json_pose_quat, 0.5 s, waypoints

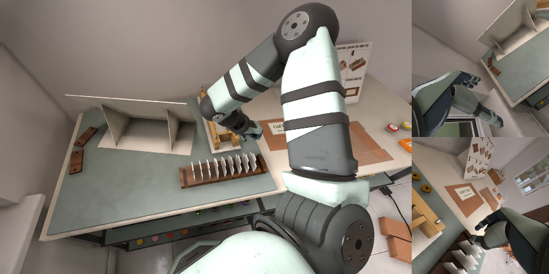R 366 -374 146, -2 -6 -100, -25 -97 7, 6, tips 13 26 105, 13 52 106, 5 37 62, -8 34 55. L 390 342 351, -1 0 -100, -97 25 1, 81, tips 13 10 103, 18 -89 104, 3 -89 105, -11 -90 102. Base. Head -31 53. Camera 117 -38 673, 51 -31 -80, -51 -86 0
{"right": {"position": [0.366, -0.374, 0.146], "rotation": [0.033, 0.991, -0.128, -0.008], "gripper": 0.006, "thumb": [0.013, 0.026, 0.105], "index": [0.013, 0.052, 0.106], "middle": [0.005, 0.037, 0.062], "ring": [-0.008, 0.034, 0.055]}, "left": {"position": [0.390, 0.342, 0.351], "rotation": [0.002, 0.614, -0.789, -0.004], "gripper": 0.081, "thumb": [0.013, 0.010, 0.103], "index": [0.018, -0.089, 0.104], "middle": [0.003, -0.089, 0.105], "ring": [-0.011, -0.090, 0.102]}, "base": [0.000, 0.000, 0.000], "head": [-0.540, 0.929]}

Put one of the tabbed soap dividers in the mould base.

{"right": {"position": [0.308, -0.364, 0.129], "rotation": [0.023, 0.970, -0.240, -0.015], "gripper": 0.005, "thumb": [0.013, 0.027, 0.105], "ring": [-0.008, 0.033, 0.055]}, "base": [0.000, 0.000, 0.001], "head": [-0.542, 0.928]}
